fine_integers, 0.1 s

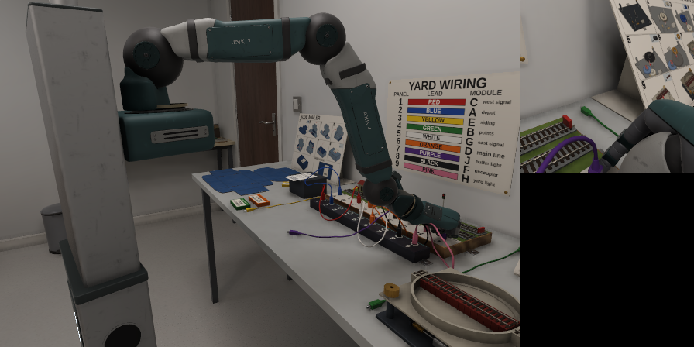R 641 -328 49, 63 16 -76, 32 -95 7, 0, tips 17 36 125, 16 58 126, 6 44 65. Base. Camera -174 -684 417, 56 79 -24, 81 -59 -4
64126,-32849,4872,-28586,-5056,-10775,0,1665,3602,12459,1578,5763,12581,646,4440,6498,0,0,0

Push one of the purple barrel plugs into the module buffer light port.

63086,-33139,6267,-28642,-4873,-10859,468,1512,3180,12461,1530,6159,12575,645,4386,7291,-1,-1,-2
